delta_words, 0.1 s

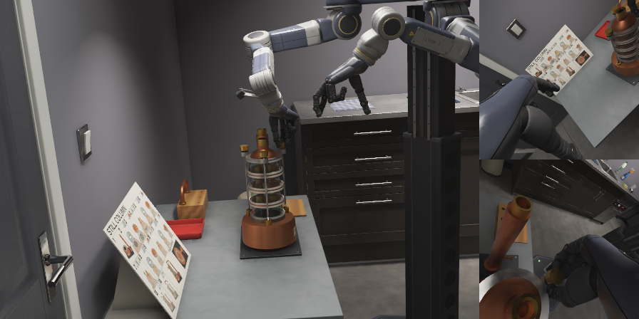R 104 419 1860, 0 100 0, 55 0 84, 24, tips 16 27 125, 24 66 126, 6 65 126, -10 40 66, -22 39 59. L 239 262 1465, 0 100 0, 96 0 -28, 96, tips 15 12 123, 24 -106 124, 6 -106 125, -10 -41 66, -21 -39 60. Base. Camera 753, -2 24 97, 100 8 0

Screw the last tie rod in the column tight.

R left 1 down 1 tipaway 0 close 17t500517494i499492497m499492496r500500498l501500498 L away 1t500500499i500500500m500500500r500500499l500500500 B500500500
